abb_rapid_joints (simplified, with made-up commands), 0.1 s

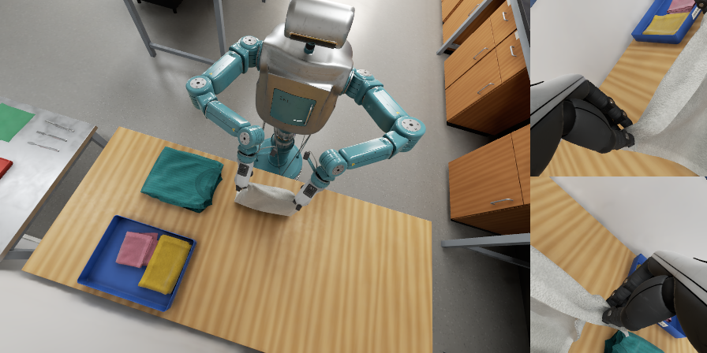R joints 98 22 -83 89 59 -85 69, 580 -76 1102, -3 0 -100, 100 -5 -3, 1, tips 14 34 126, 20 51 126, 4 50 125. L joints 113 37 -104 94 79 -59 45, 577 142 1108, -2 1 -100, -95 30 2, 2, tips 14 -35 126, 22 -53 126, 3 -51 126. Torso joints 346. Base. Camera 830 26 1887, -37 -4 -93, -30 95 7
T_ROB_R: MoveAbsJ [97.8,22.2,-83.0,88.6,58.9,-84.5,68.6], v10, fine, tool0;
T_ROB_R: g_MoveTo 1.1;
T_ROB_R: Set_thumb [14.2,34.5,125.6];
T_ROB_R: Set_index [20.0,50.6,125.6];
T_ROB_R: Set_middle [3.9,50.5,125.5];
T_ROB_L: MoveAbsJ [113.1,36.8,-103.7,93.9,79.1,-58.8,45.0], v10, fine, tool0;
T_ROB_L: g_MoveTo 2.2;
T_ROB_L: Set_thumb [13.7,-35.2,125.7];
T_ROB_L: Set_index [22.1,-53.4,126.3];
T_ROB_L: Set_middle [3.2,-51.4,126.3];
Set_torso [346.5];
Set_base [0.0,0.0,0.0];

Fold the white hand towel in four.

T_ROB_R: MoveAbsJ [100.5,23.1,-82.7,92.0,61.6,-88.3,71.6], v150, fine, tool0;
T_ROB_R: g_MoveTo 0.0;
T_ROB_R: Set_thumb [16.0,53.5,119.6];
T_ROB_R: Set_index [19.5,39.3,122.0];
T_ROB_R: Set_middle [4.8,45.9,123.5];
T_ROB_L: MoveAbsJ [115.7,38.1,-102.6,97.2,81.5,-62.3,45.8], v150, fine, tool0;
T_ROB_L: g_MoveTo 0.0;
T_ROB_L: Set_thumb [16.8,-55.4,119.0];
T_ROB_L: Set_index [20.5,-41.7,121.4];
T_ROB_L: Set_middle [4.1,-44.6,123.3];
